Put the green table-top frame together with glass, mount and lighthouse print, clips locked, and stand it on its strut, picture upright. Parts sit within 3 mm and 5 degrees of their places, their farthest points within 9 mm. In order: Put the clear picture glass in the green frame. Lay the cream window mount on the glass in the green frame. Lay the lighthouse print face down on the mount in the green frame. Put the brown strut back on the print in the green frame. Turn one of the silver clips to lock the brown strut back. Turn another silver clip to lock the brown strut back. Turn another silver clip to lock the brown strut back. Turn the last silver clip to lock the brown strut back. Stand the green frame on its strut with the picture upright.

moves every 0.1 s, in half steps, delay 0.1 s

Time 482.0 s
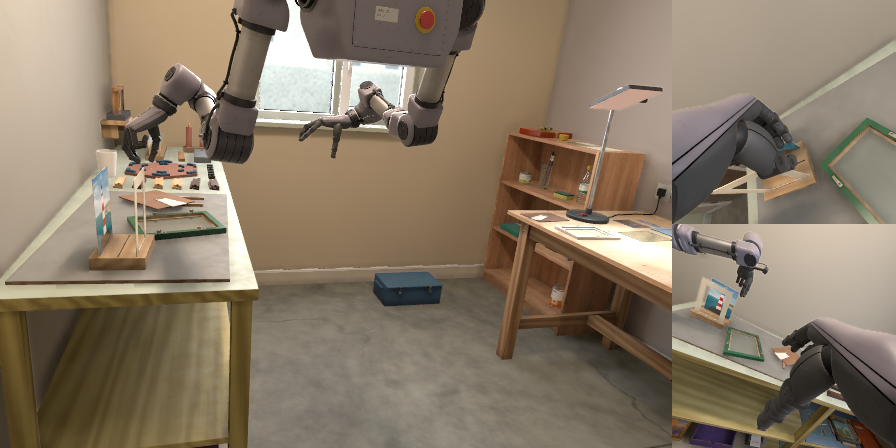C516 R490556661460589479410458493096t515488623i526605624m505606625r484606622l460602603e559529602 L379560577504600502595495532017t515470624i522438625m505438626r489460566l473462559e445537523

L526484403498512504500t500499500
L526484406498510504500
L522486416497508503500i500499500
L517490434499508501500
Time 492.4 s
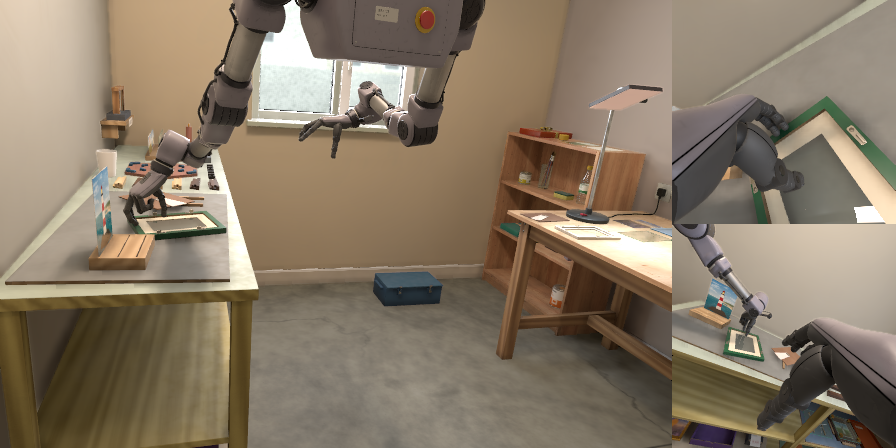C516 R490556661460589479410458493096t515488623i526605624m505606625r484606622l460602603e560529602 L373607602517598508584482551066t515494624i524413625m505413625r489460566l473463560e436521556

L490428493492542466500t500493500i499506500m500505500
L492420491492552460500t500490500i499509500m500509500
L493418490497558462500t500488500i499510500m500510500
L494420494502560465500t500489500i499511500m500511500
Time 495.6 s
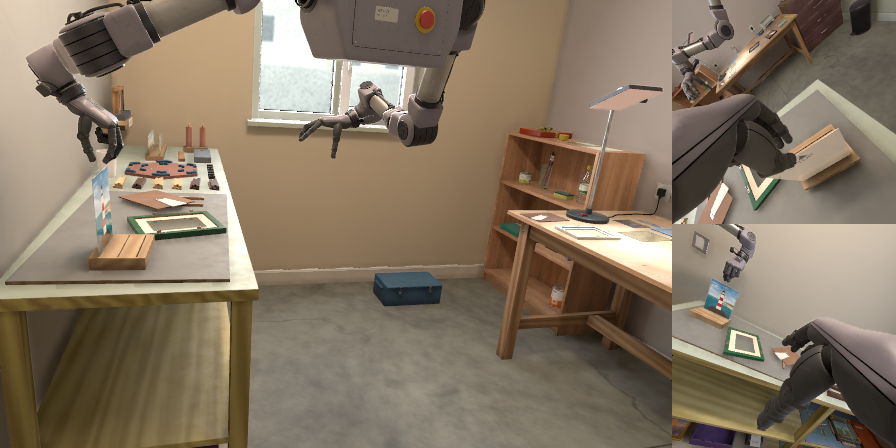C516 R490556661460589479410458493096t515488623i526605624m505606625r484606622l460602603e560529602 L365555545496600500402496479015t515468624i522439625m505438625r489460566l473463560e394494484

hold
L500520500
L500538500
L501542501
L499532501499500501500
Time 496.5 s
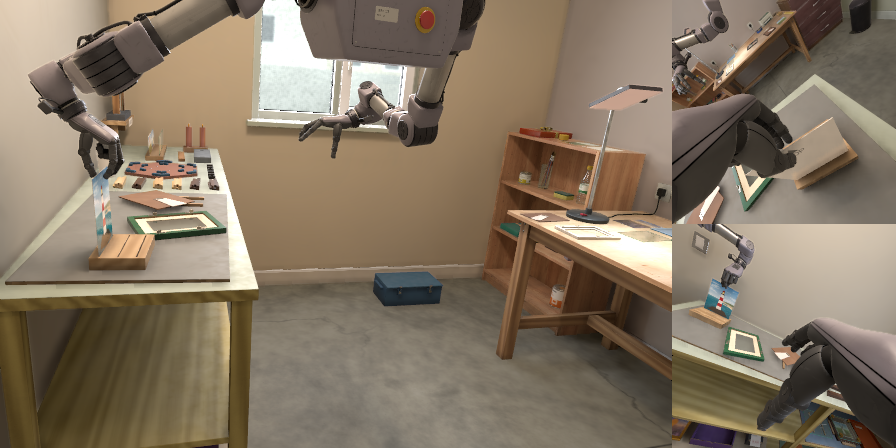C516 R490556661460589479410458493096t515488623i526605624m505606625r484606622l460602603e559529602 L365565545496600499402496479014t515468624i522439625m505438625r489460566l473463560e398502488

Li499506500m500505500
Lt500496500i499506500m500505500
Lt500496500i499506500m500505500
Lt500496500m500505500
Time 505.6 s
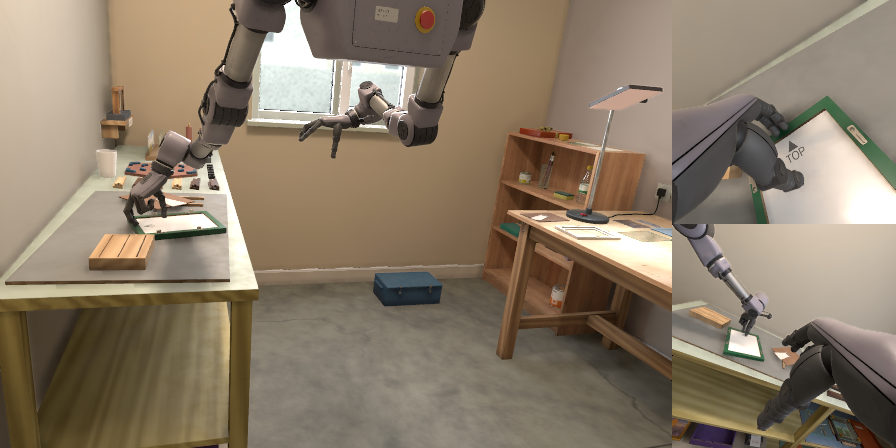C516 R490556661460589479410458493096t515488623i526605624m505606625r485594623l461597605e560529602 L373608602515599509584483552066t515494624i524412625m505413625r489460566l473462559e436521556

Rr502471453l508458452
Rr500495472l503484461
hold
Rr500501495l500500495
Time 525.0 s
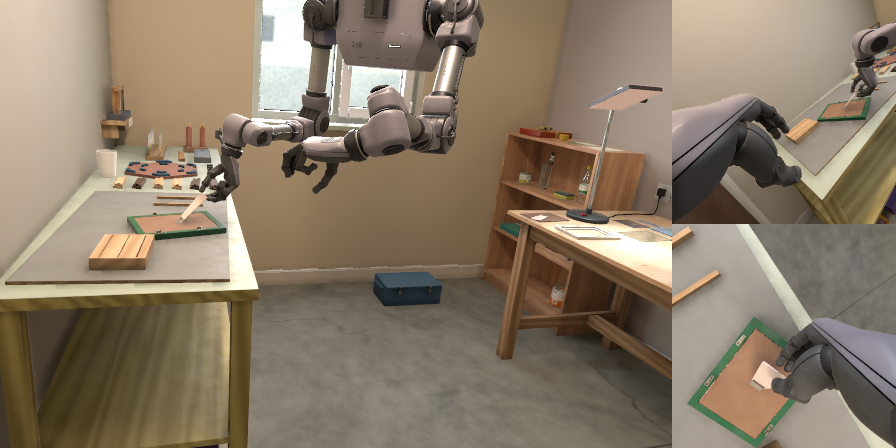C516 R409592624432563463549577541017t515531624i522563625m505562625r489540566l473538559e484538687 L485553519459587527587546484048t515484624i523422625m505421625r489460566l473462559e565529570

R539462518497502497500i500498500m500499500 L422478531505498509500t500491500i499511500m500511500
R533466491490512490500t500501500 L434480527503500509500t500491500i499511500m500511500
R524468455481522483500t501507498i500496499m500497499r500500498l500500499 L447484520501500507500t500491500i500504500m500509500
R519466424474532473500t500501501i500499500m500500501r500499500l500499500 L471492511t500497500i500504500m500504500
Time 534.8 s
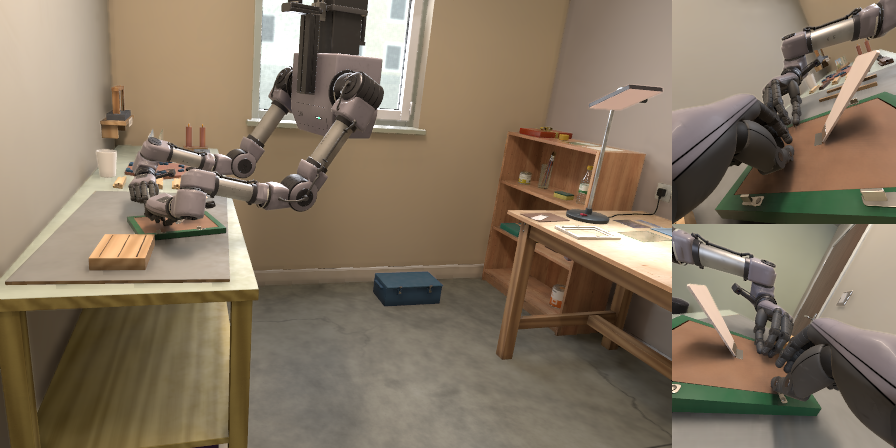C516 R369608618529583452511447416014t516532624i522561626m505561625r489540566l473538560e420582700 L383611602470582548569554451004t518458621i522439625m505438625r489460566l473462560e479583609

Rt497501500
hold
Rt497500500 Lt489542503
hold
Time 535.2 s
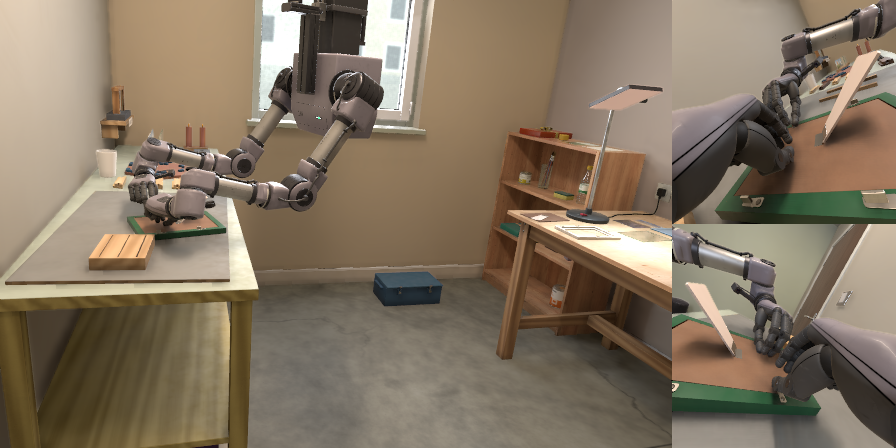C516 R369608618529583452511447416013t515533624i522561626m505561625r489540566l473538560e420582699 L383611602469582548569554451005t517459621i522439625m505438625r489460566l473462560e479583609

Rt497499500 Lt488542503
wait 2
R500500500
hold
R499500501
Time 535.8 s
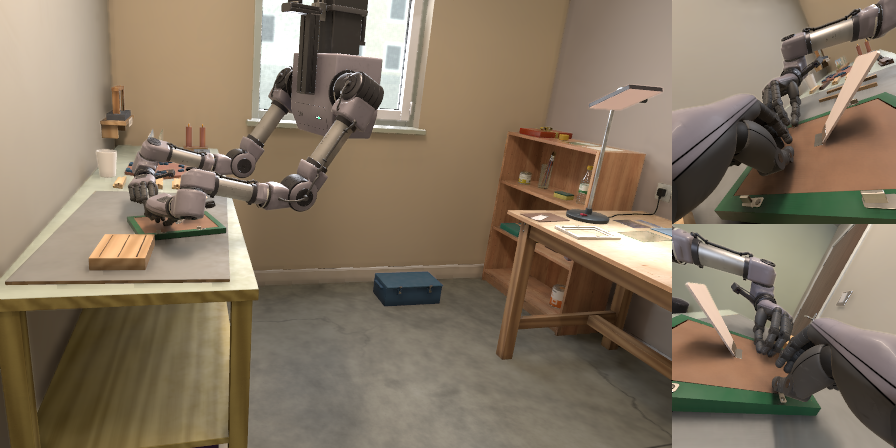C516 R369608618529583452511447416014t515533624i522561626m505561625r489540566l473538560e420582699 L383611602470582548569554451005t517459621i522439625m505438625r489460566l473462560e479583609

R499500501
Rt497499500
hold
Lt488542503
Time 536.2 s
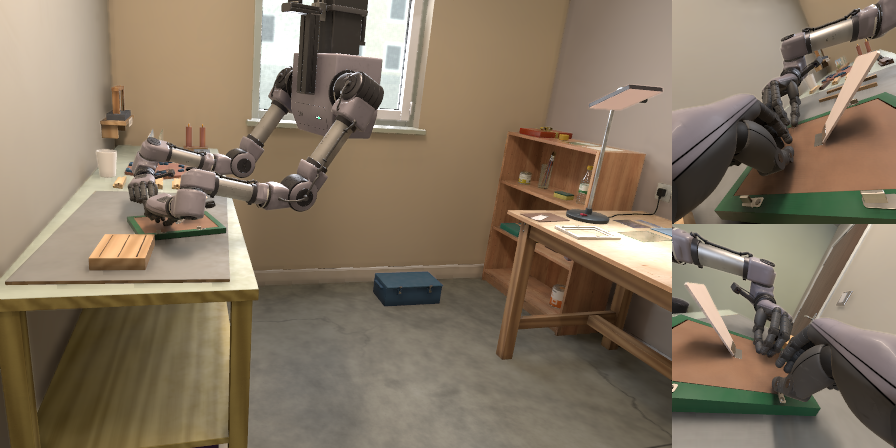C516 R369608618529583452511447416014t515533624i522561626m505561625r489540566l473538560e420582699 L383611602470582548569554451005t517459621i522439625m505438625r489460566l473462560e479583609

R510498510
R525496526
R540498553t500499501
R549498577t502500500
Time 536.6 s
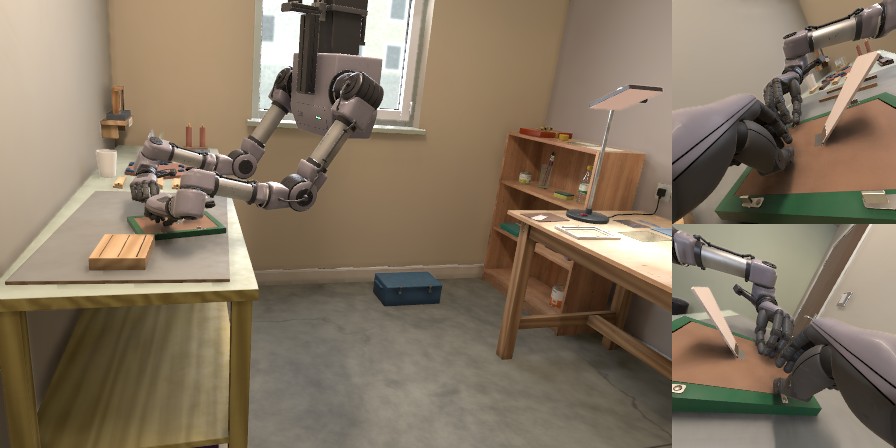C516 R371608620529583452512447416014t512532624i522561626m505561625r489540566l473538560e422584701 L382611602470582548569554451005t517459621i522439625m505438625r489460566l473462560e479583609

R551498579 Lt487542503
R551500562t502501500
R550502544
R550502541
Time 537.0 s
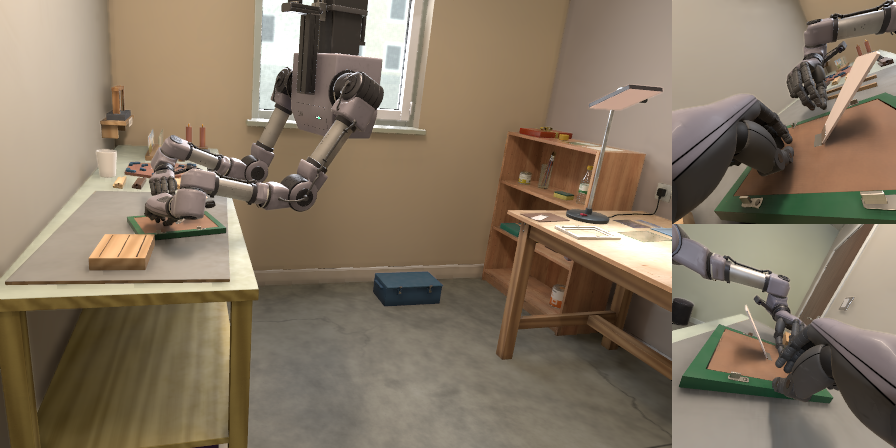C516 R381607635529583452512447416014t514532624i522561626m505561625r489540566l473538560e431590716 L383611602470582548569554451005t517459621i522439625m505438625r489460566l473462560e479583609

R546502531
R539504518
R530506502
R520504489
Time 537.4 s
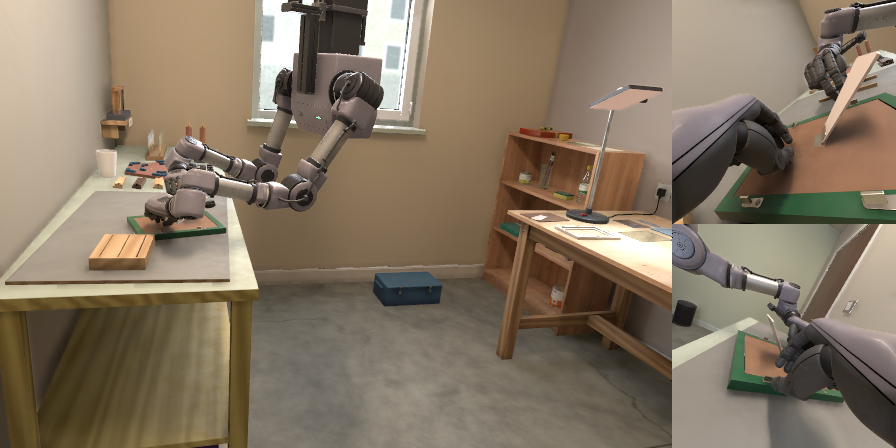C516 R390607641529583452512447416014t515532625i522561626m505561625r489540566l473538560e439593724 L383611602470582548569554451005t517459621i522439625m505438625r489460566l473462560e479583609

R517504481
R517502478
R516502476
R512502478
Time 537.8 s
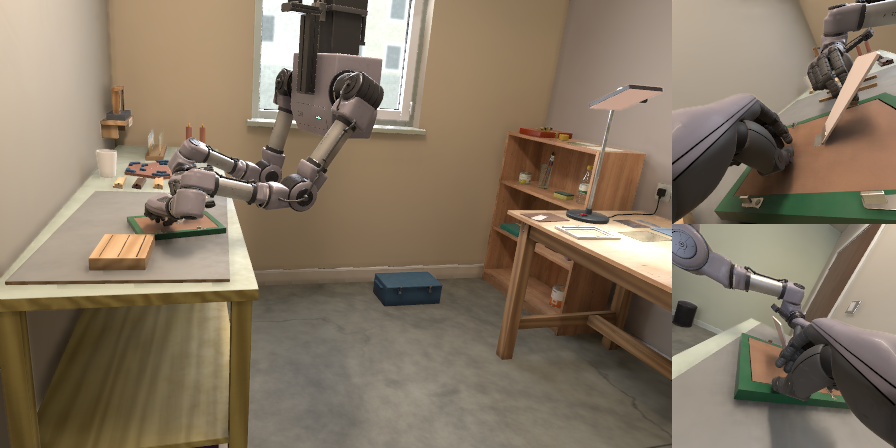C516 R393608638529583452512447416014t515532625i522561626m505561625r489540566l473538560e443594720 L383611602470582548569554451005t517459621i522439625m505438625r489460566l473462560e479583609

R502502482
R493502487t500500499
R492500494
R497500497
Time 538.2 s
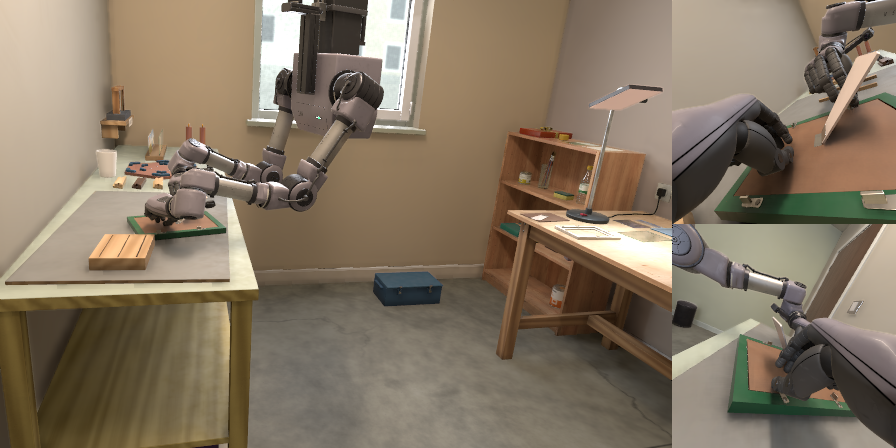C516 R394608634529583452512447416014t516532625i522561626m505561625r489540566l473538560e444594715 L383611602470582548569554451005t517459621i522439625m505438625r489460566l473462560e479583609

hold
Rt498501500
hold
Rt497501500 Lt488542503
Rt497502500
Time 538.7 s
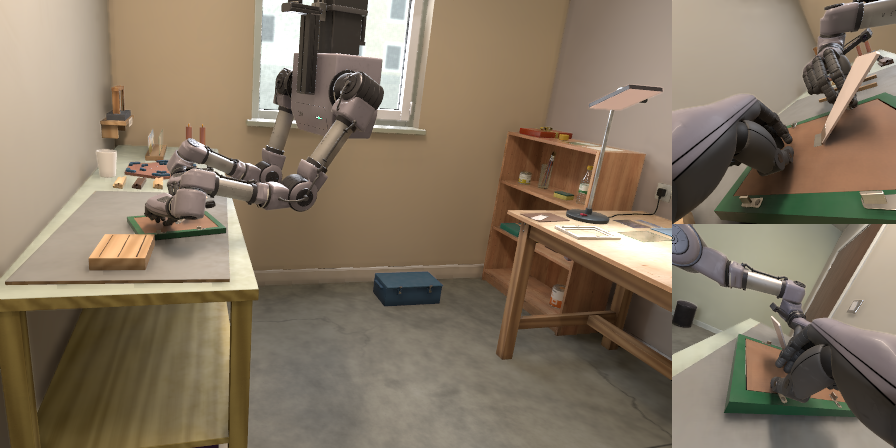C516 R394608633529583452512447416015t517531624i522561626m505561625r489540566l473538560e443594715 L383611602470582548569554451005t516459621i522439625m505438625r489460566l473462560e479583609

R499500499
R497500497t497502500
Rt496502500
hold
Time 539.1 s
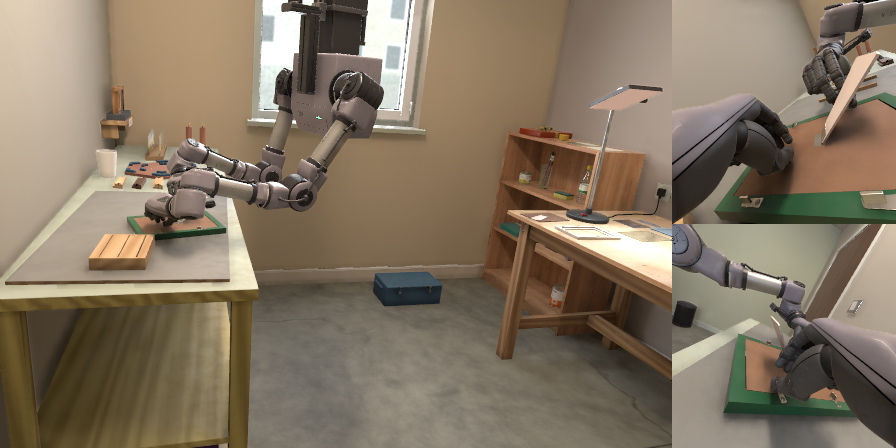C516 R393608633530583452512447416014t516532625i522561626m505561625r489540566l473538560e443594715 L383611602470582548569554451005t516459621i522439625m505438625r489460566l473462560e479583609

Rt496501499
hold
Lt489542503
hold
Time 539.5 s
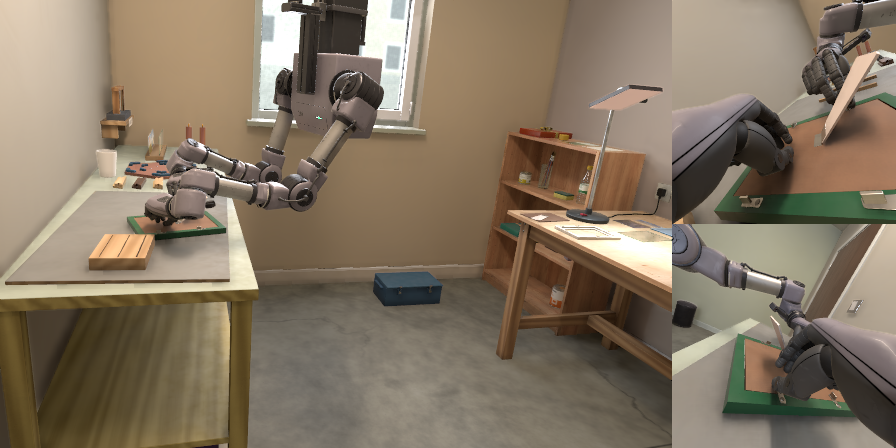C516 R393608633530583452512447416014t515532624i522561626m505561625r489540566l473538560e443594715 L383611602470582548569554451005t517459621i522439625m505438625r489460566l473462560e479583609

hold
R497500500
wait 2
R500500500
hold
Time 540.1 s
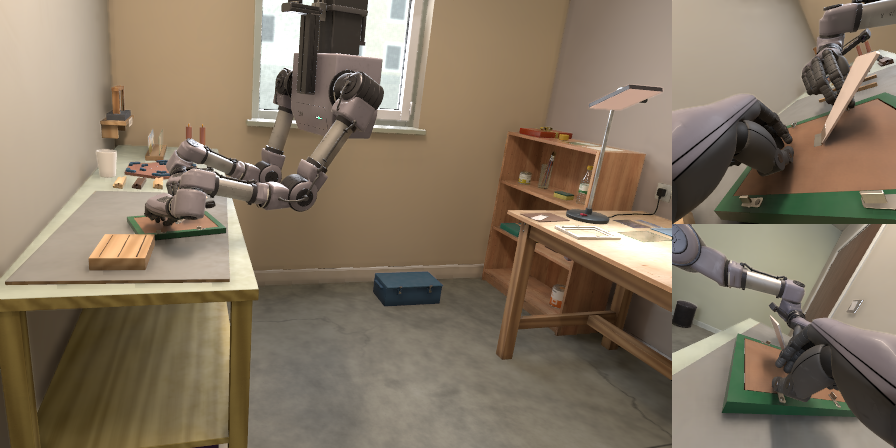C516 R393608633530583452511447416014t515533624i522561626m505561625r489540566l473538560e443594715 L383611602470582548569554451005t517459621i522439625m505438625r489460566l473462560e479583609

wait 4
R499500499
Rt498500500
R497500500
hold
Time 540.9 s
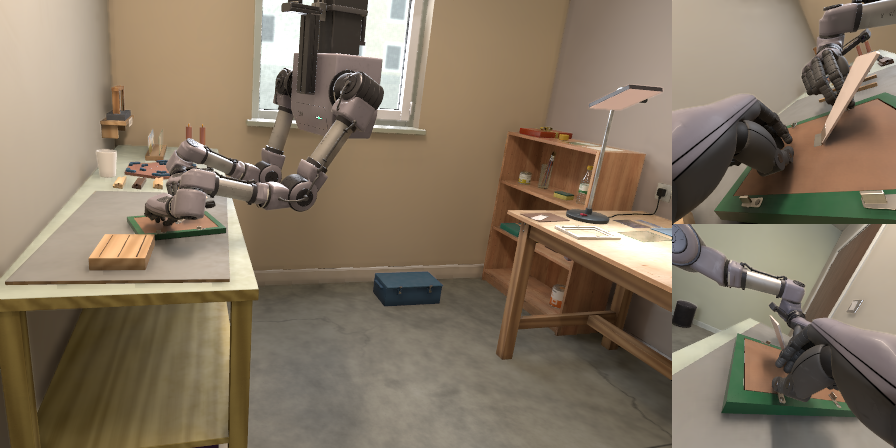C516 R393608633530583452511447416014t515532624i522561626m505561625r489540566l473538560e443594714 L383611602470582548569554451005t517459621i522439625m505438625r489460566l473462560e479583609

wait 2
R506498497 L503510503
R510492496 L498494507
R503482494 L498482504t491540503
R487476490 L506478494t493533501
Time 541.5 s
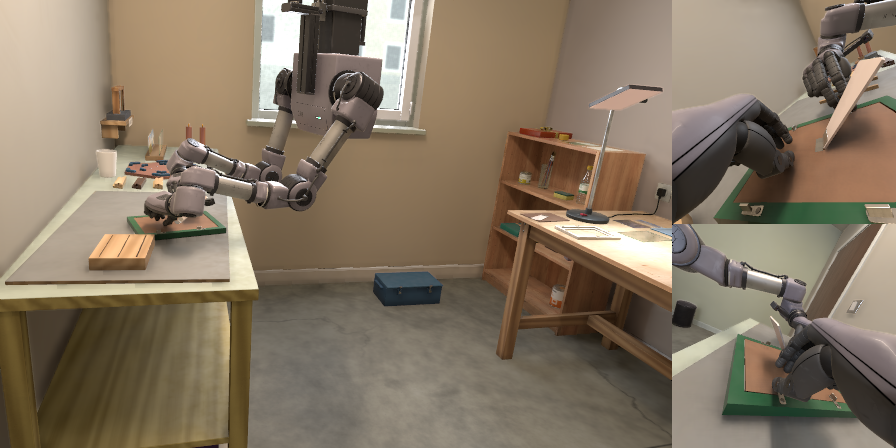C516 R394608633529583452511447416014t514532624i522561626m505561625r489540566l473538560e444594714 L382609603470582548569554451014t514468623i522439625m505438625r489460566l473462560e479583610

R462480475t501500500 L516476485t496525500
R439490459t502500500 L526476475t498513499
R429498443 L546482464t501500500
R432502435 L569492459t506479501
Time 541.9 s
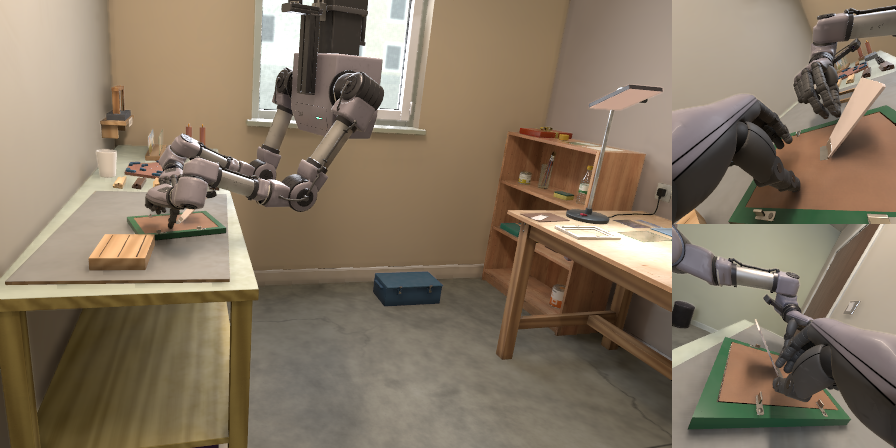C516 R389604629529583452512447416014t513532624i522561626m505561625r489540566l473538560e436591709 L384604601471583548570553451042t508496625i522439625m505438625r489460566l473462560e480584609

R458508435 L590506472t507473500
R483514442 L596512494t506476499
R500520456 L586518509
R506522472 L563518511
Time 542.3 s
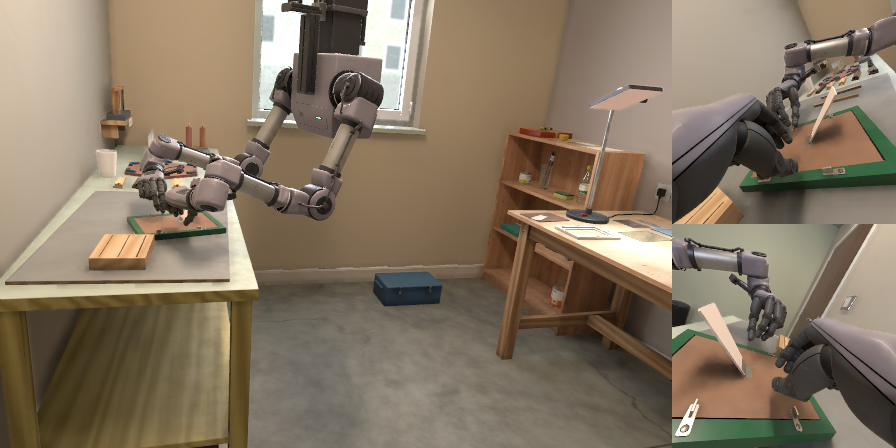C516 R377605615530583452512447416014t515532624i522561626m505561625r489540566l473538560e427584697 L401603595470583547570553451020t514473626i522439625m505438625r489460566l473462560e496589604

R503526489 L531510509
R500530500 L508504503
R497532506
R500534506
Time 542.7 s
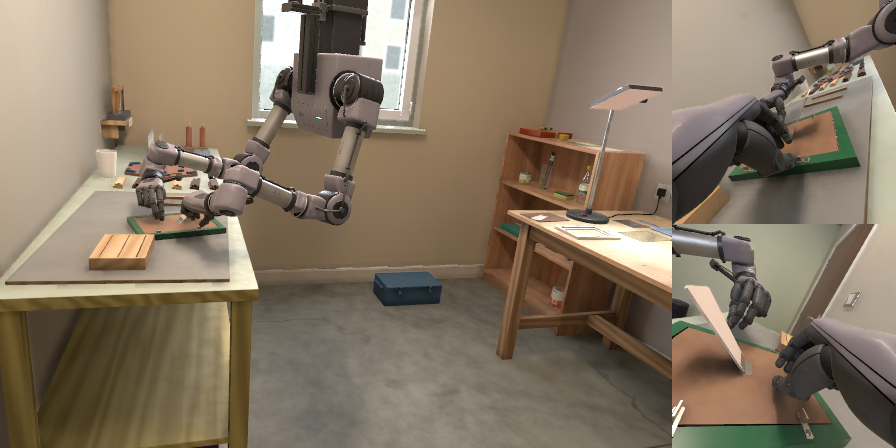C516 R377610611530583452512447416010t516536623i522561626m505561625r489540566l473538560e427584694 L410605597470583548570553451014t515468625i522439625m505438625r489460566l473462560e505591605

R504530504t497491503
Rt495485505
Rt494480506
Rt494476507
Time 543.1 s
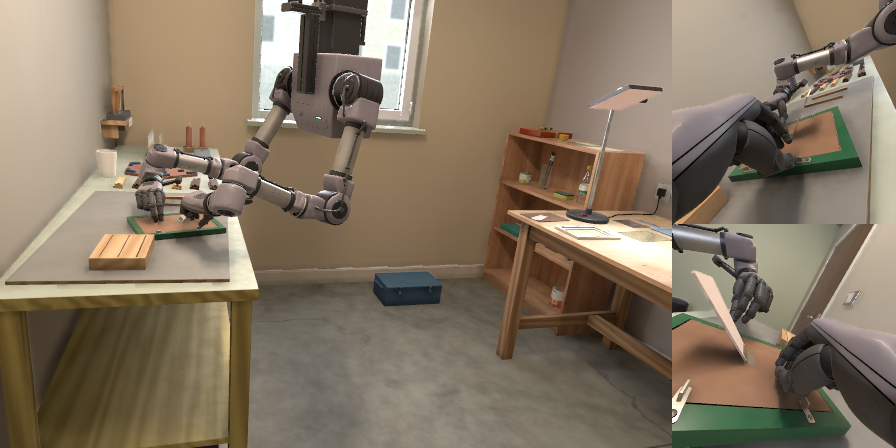C516 R377612612529583452512447416000t519546620i522561626m505562625r489540566l473538560e427584695 L409605597471583548570553451014t515468625i522439625m505438625r489460566l473462560e504591604

Rt493473507
Rt492470507
Rt492468506 L504500499
Rt491466506
R506522500t491464505 L504502499
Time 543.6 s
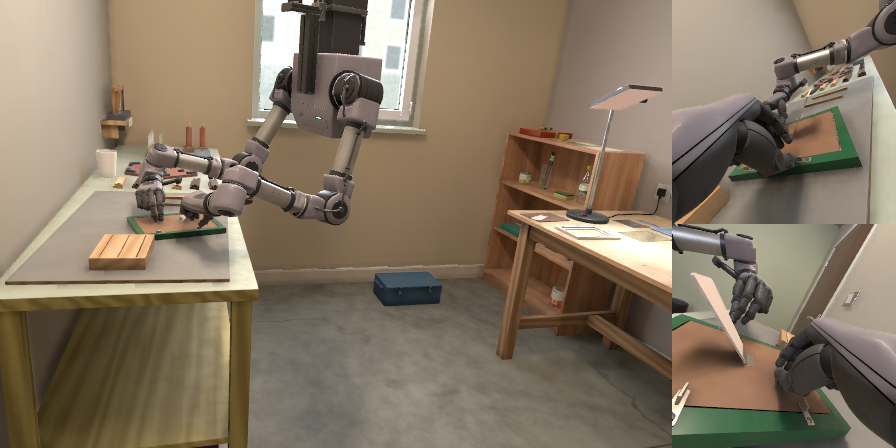C516 R377612612529582451512446416002t518545621i522561626m505561625r489540566l473538560e427584695 L409605597471583548570553451014t515468625i522439625m505438625r489460566l473462560e505591604

Rt490462505
Rt490460504
Rt489459504 L503500500
Rt489458504 L500504500
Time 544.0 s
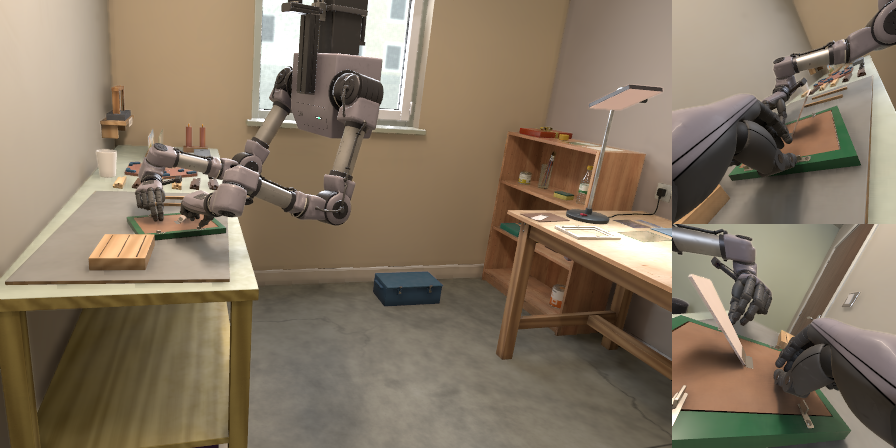C516 R377611612529582451512446417004t518542621i522561626m505561625r489540566l473538560e427584695 L410605596471583548570553451014t515468625i522439625m505438625r489460566l473462560e505591604

Rt489458503 L496514501500498500500
Rt488458502 L491516505
L491512514
L490506521
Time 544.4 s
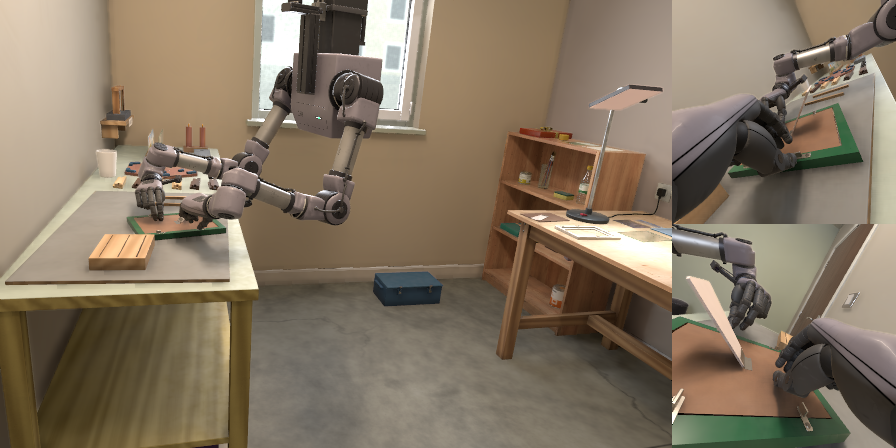C516 R377611611529582451512446417006t518540622i522561626m505561625r489540566l473538560e427584695 L409607596470583547570553452014t515468625i522439625m505438625r489460566l473462560e504591605

L485504525
Rt487460503 L487504527
L491502525
L501502524
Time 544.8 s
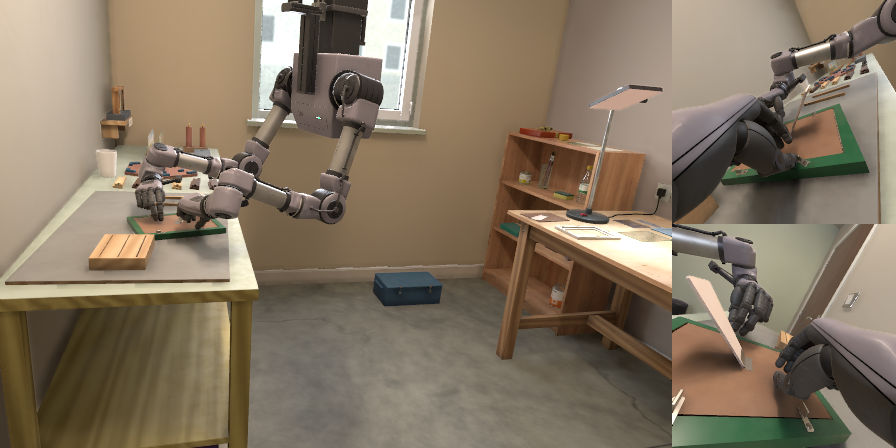C516 R377611611529582451512446417007t517540621i522561626m505561625r489540566l473538560e427584695 L406608600470583547570553452014t515468625i522439625m505438625r489460566l473462560e501592610

L509502519
L513502510t500499499
L508502506
Rt486460502 Lt502501500
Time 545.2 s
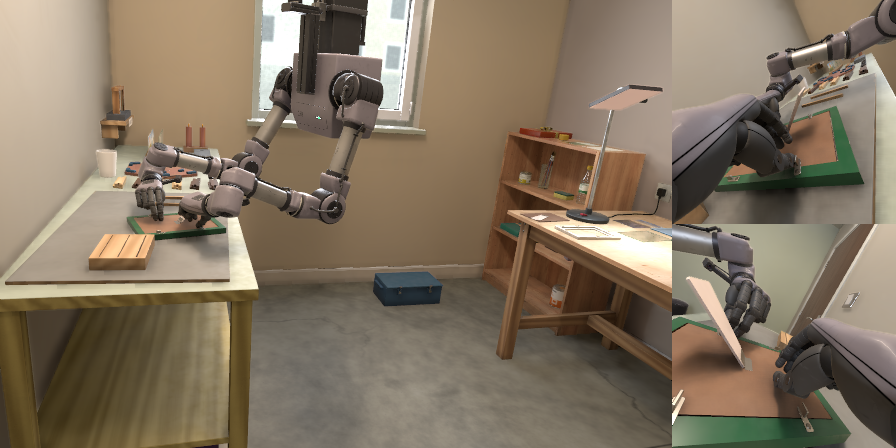C516 R377611611529582451512446417007t517540622i522561626m505561625r489540566l473538560e427584695 L406608604470583547570553452013t513467624i522439625m505438625r489460566l473462560e501593613

Lt503501500
Lt504501500
Lt504501501
Lt505501501
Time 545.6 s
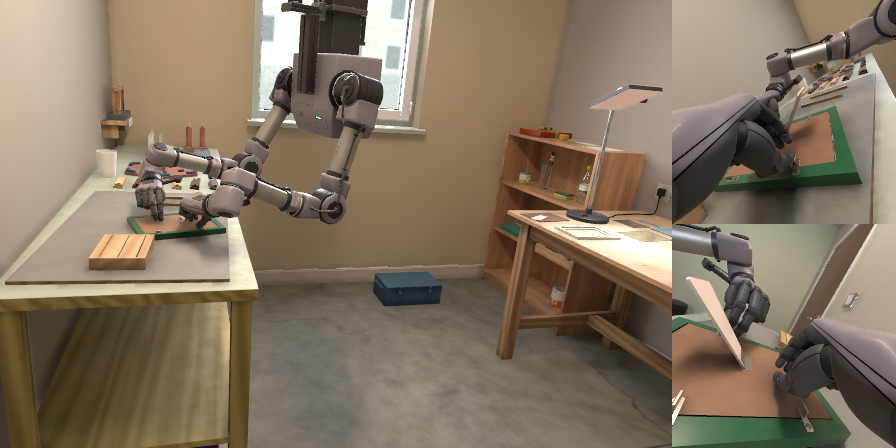C516 R377611611529582451512446417007t517540622i522561626m505561625r489540566l473538560e427584695 L406609604470583547570553452013t513467624i522439625m505438625r489460566l473462560e502593613

Lt504502501
hold
Rt486461502 Lt503502501
Rt485461502 L506502503
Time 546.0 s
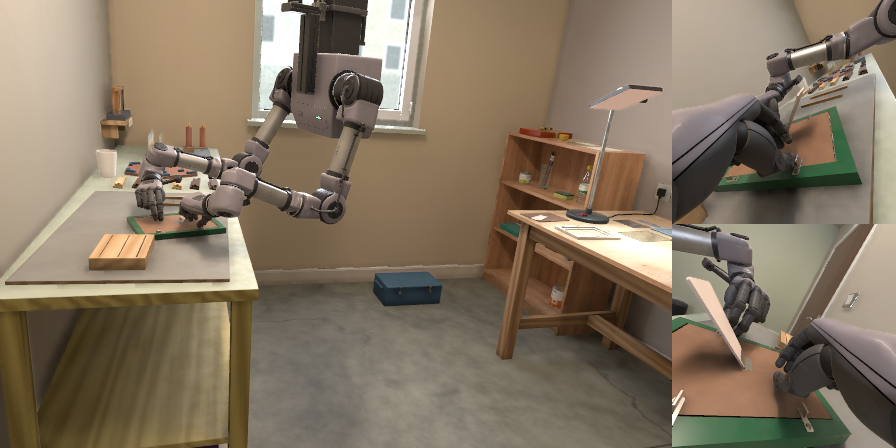C516 R377611611529582451512446417007t517540622i522561626m505561625r489540566l473538560e427584695 L406608604470583547570553452013t515467624i522439625m505438625r489460566l473462560e502593613

L507502504
hold
hold
L490498490t503503500
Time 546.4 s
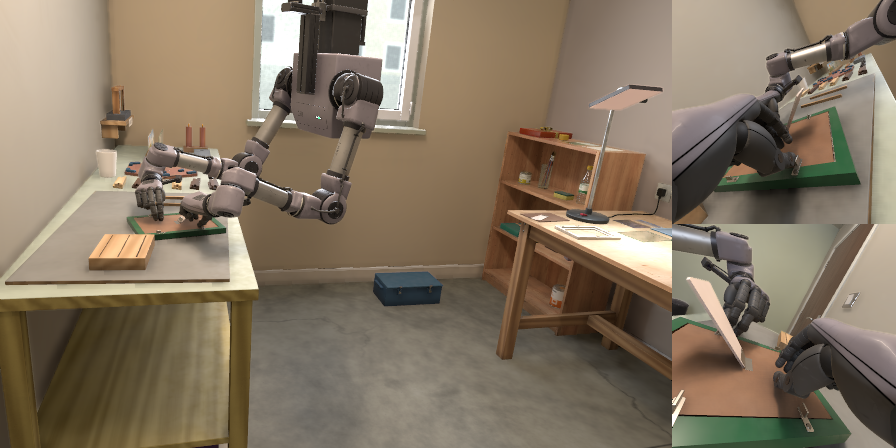C516 R377611611529582451512446417007t517540622i522561626m505561625r489540566l473538560e427584695 L406608604470583547570553452013t515467624i522439625m505438625r489460566l473462560e502593614

L474496473
L459494443t500501500
L451492420t498499500
L454496425t497499500
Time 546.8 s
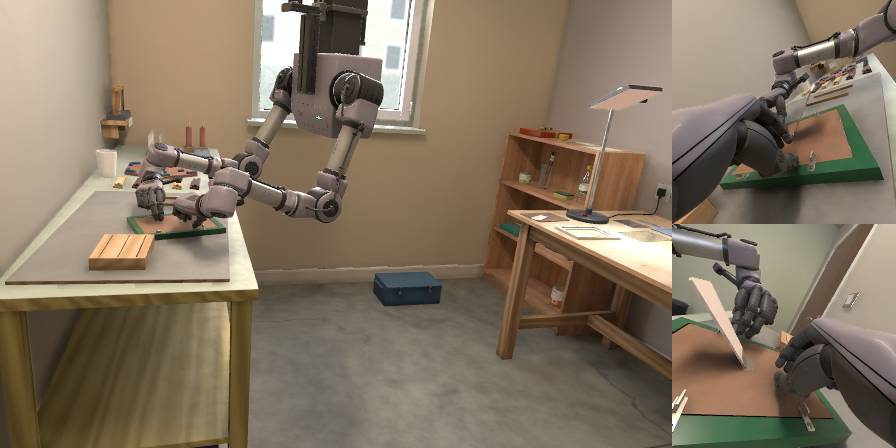C516 R377611612529582451512446417006t516541622i522561626m505561625r489540566l473538560e427584695 L402608599470583548570553452015t518469625i522439625m505438625r489460566l473462560e497590608

Rt486461502 L453500445t498499500
Rt486461502 L456502459
L456500462
L461502474
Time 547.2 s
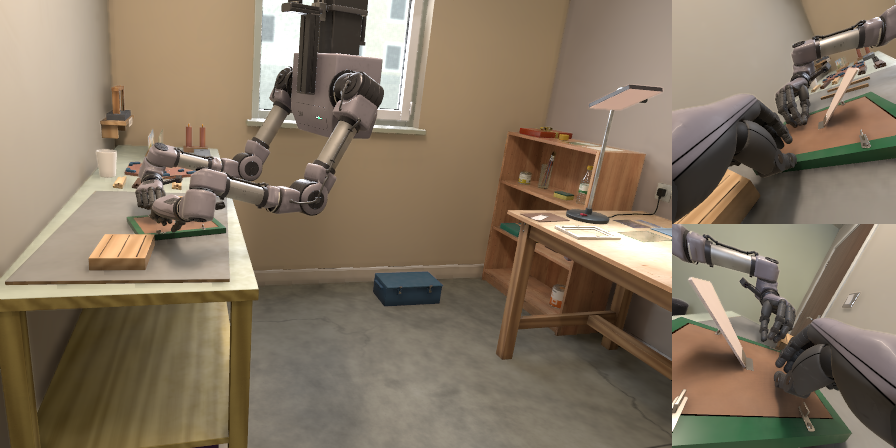C516 R377611611529582451512446417006t516541622i522561626m505561625r489540566l473538560e427584695 L391607586470583548570553452014t515468625i522439625m505438625r489460566l473462560e486582596

Rt487461502 L465504489
L474506505
L484504515
L488506522
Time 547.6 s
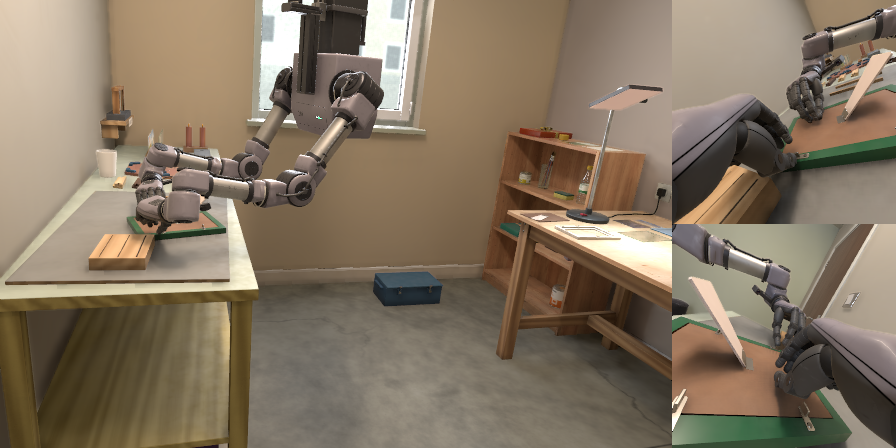C516 R377611611529582451512446417006t516541622i522561626m505561625r489540566l473538560e427584695 L384608582470583548570553452014t515468625i522439625m505438625r489460566l473462560e478576594

Rt487460503 L485504525
L488504525
Rt487459503 L495504524
L507502521
